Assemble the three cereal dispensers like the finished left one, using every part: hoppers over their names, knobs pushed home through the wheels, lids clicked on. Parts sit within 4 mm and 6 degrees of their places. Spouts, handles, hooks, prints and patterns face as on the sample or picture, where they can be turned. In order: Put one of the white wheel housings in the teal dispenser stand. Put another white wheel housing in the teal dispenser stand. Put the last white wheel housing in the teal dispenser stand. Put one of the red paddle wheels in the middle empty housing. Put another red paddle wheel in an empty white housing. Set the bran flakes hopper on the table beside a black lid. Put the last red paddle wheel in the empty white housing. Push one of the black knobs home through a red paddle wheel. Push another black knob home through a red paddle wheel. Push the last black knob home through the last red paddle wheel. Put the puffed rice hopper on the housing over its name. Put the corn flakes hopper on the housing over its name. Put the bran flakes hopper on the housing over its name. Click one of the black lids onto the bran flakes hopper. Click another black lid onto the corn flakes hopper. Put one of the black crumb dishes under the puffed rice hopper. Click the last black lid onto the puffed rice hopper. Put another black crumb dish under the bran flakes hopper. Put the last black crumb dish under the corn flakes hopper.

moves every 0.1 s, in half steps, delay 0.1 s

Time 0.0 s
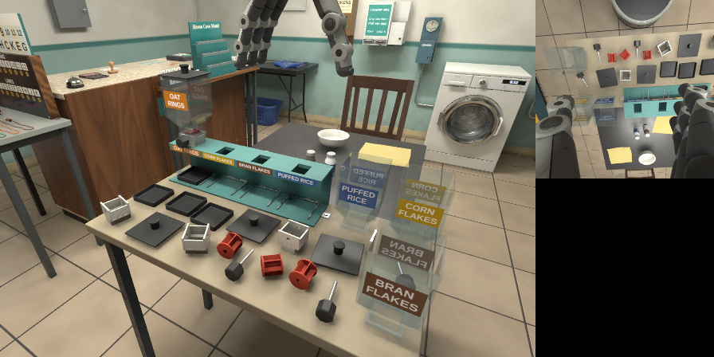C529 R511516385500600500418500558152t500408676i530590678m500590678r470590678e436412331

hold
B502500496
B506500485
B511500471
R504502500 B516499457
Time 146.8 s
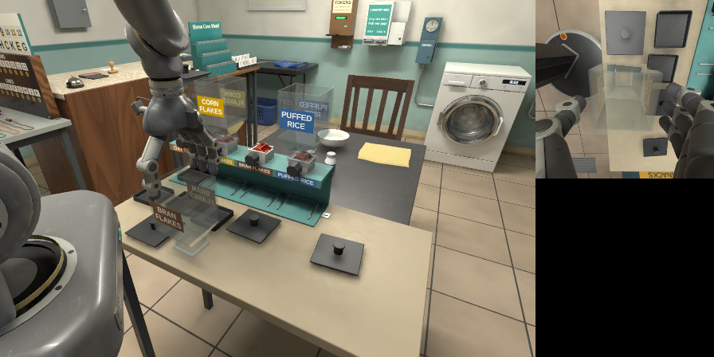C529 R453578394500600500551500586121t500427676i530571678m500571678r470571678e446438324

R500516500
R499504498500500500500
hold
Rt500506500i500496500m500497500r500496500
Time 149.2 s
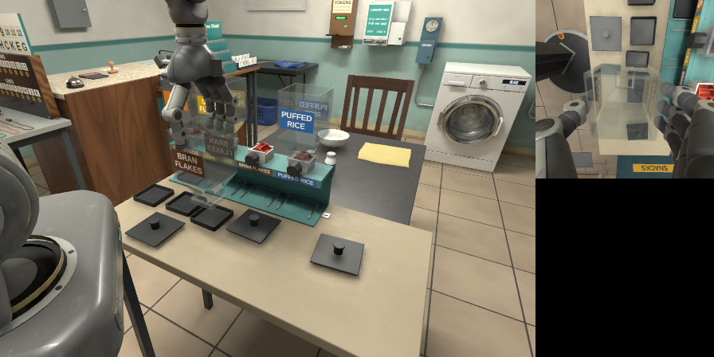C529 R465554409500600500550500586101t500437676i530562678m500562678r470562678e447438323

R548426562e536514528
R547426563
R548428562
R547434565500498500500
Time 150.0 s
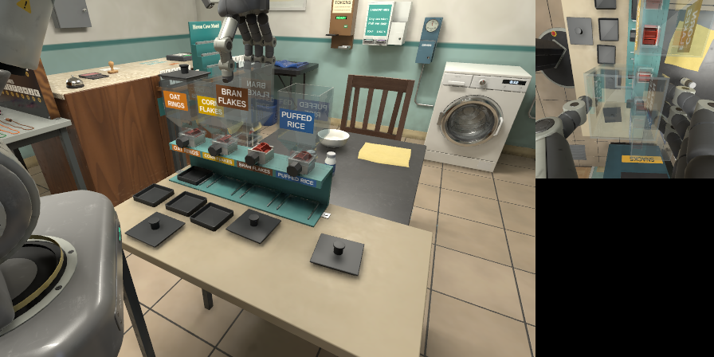C529 R488528439499600500549501587101t500437676i530562678m500562678r470561678e463448342

R538540564
R527542547
R518532531
R509516516
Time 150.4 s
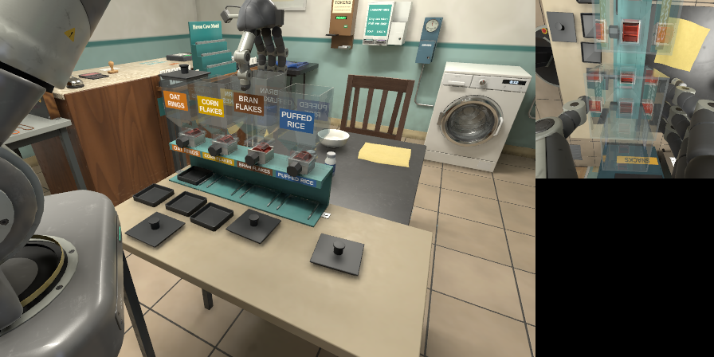C529 R495536452499600499548501588101t500437676i530562678m500562678r470561678e470460356

hold
hold
hold
hold
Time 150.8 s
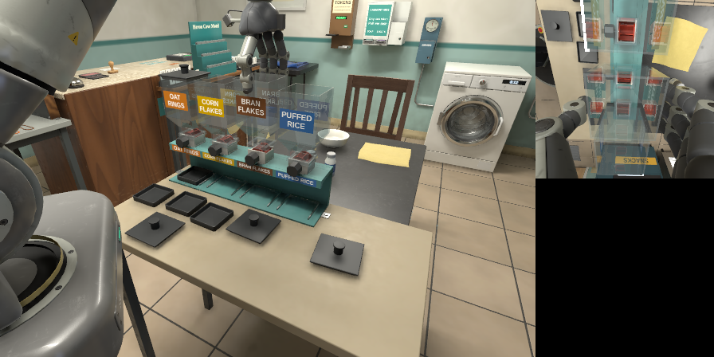C529 R496538453500600500548500588101t500437676i530562678m500562678r470561678e471462358

R497500499
R497502497
R497506497
R499508498
R500506500
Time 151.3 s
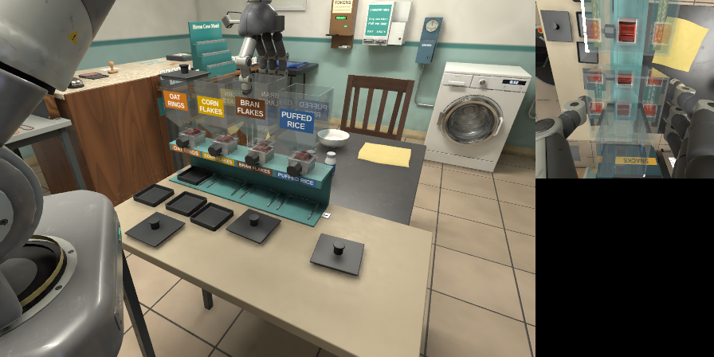C529 R495539453500600500548500588101t500437676i530562678m500562678r470561678e471461357

R500506500
R499508498
R499508498
R500508500
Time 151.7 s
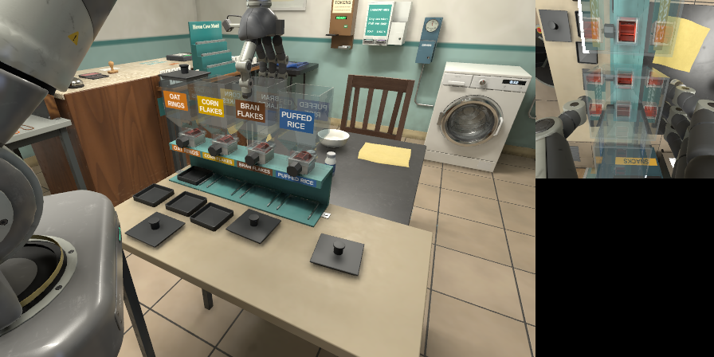C529 R495541453500600500548500588101t500437676i530562678m500562678r470561678e471462357

R500508500
hold
hold
R500498500
hold
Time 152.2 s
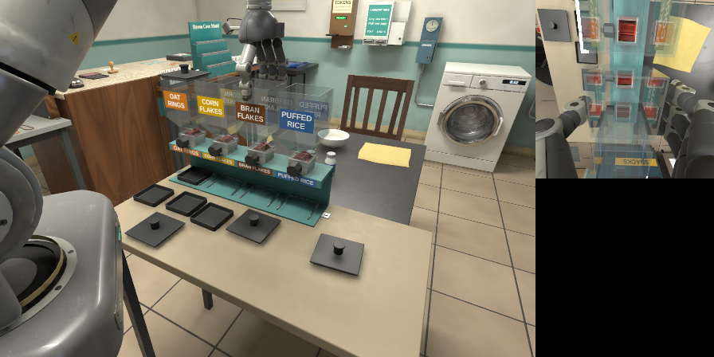C529 R495542453500600500548500588101t500437676i530562678m500562678r470562678e471462357

hold
hold
R500500500t500508500i500496500m500496500r500495500
Rt500501500i500499500m500499500r500499500
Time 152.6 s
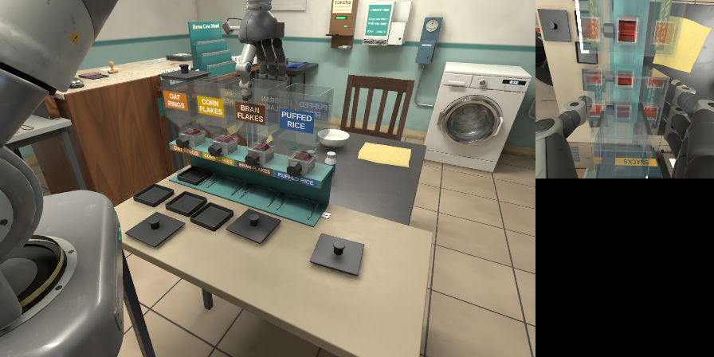C529 R495542453500600500548500588101t500437676i530562678m500562678r470562678e471462357

Rt500499500i500501500m500501500r500501500
Rt500498500i500503500m500503500r500503500
Rt500497500i500504500m500504500r500504500
Rt500494500i500506500m500506500r500506500
Ri500504500m500504500r500504500
Ri500502500m500502500
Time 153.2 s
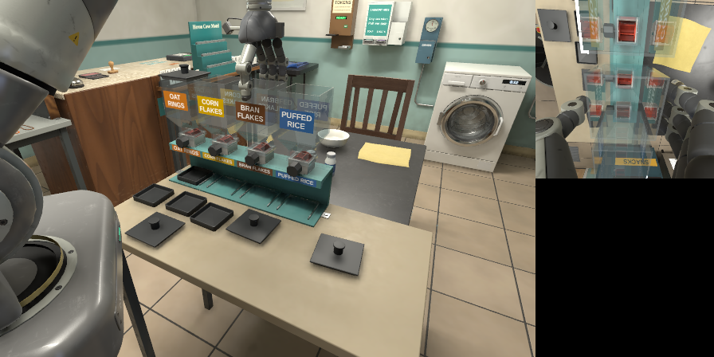C529 R495542453500600500548500588109t500433676i530566678m500566678r470566678e471462358

hold
hold
R500494500
R499476498
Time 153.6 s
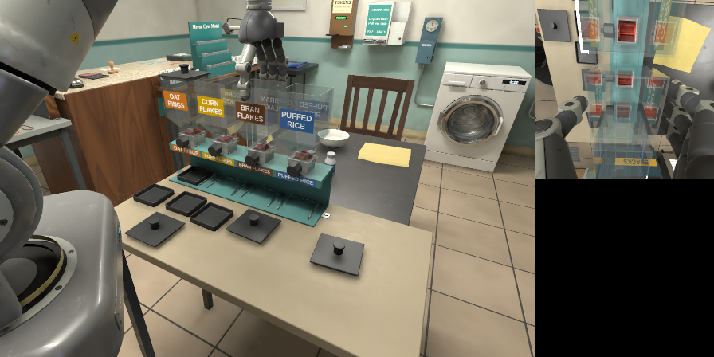C529 R495542453500600500548500588115t500430676i530568678m500568678r470568678e471462357

R496456491t500509500i500493500m500494500r500493500
R488434472t500514500i500488500m500489500r500488500
R482430449i500488500m500489500r500488500
R483446420t500507500i500488500m500489500r500488500
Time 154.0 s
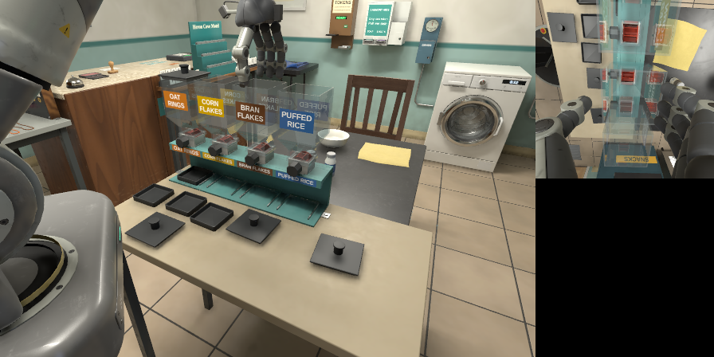C529 R493531449500600500548500588099t500438676i530560678m500561678r470560678e469458354

R490468402t500503500i500488500m500489500r500488500
R498488394499502503500t500503500i500488500m500489500r500488500
R501508395t500506500i500488500m500488500r500488500
R502534408498502501500t500508500i500488500m500488500r500488500
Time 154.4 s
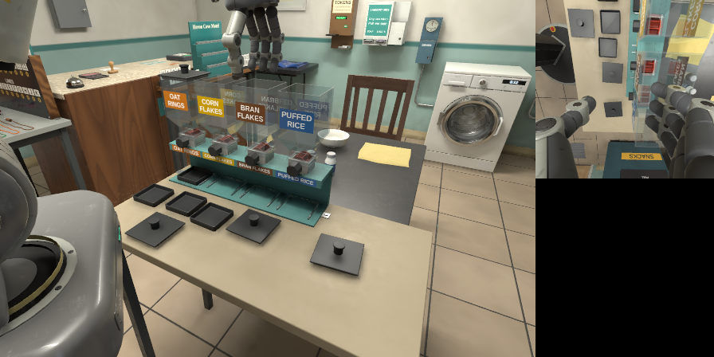C529 R492525427500600501549499587082t500443676i530546678m500548678r470546678e461446336

R501558428t500511500i500488500m500488500r500488500
R502578454t500512500i500490500m500488500r500489500
R502588475t500512500i500495500m500494500r500495500
R502590488500502500500t500512500i500496500m500495500r500496500
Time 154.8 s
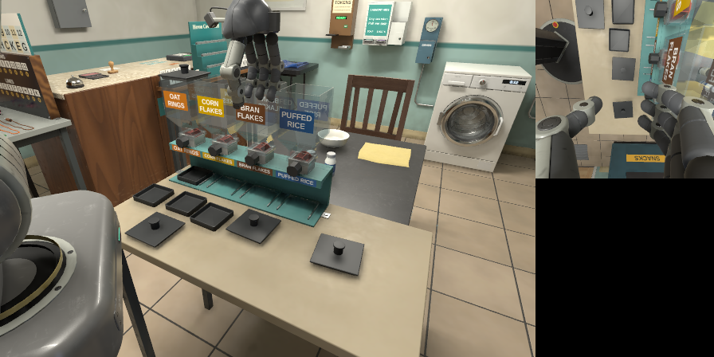C529 R492539413500600500550500587056t500454676i530533678m500534678r470533678e456441326

R498588496500502500500t500504500i500499500m500498500r500499500
R498588501t500509498i500493499m500493499r500493499
R500590500t500506500i500499500m500499500r500499500
R502590499t500505500
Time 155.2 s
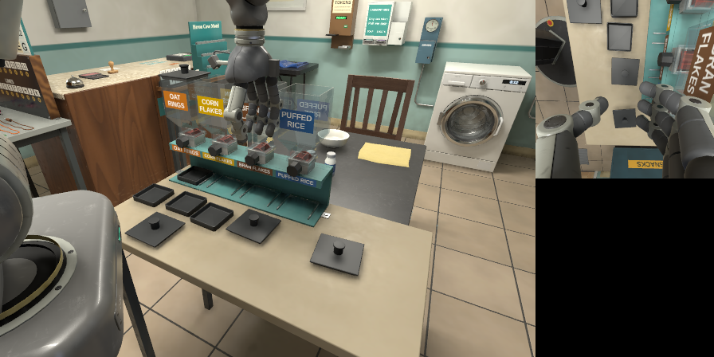C529 R492560413499600500550500586042t500464675i530529678m500529678r470529678e461443330

R500588500t500507498i500498499m500497499r500498499
R500588500t500501500i500501500m500501500r500502500
R500588500
R499588498502502499500i500502501
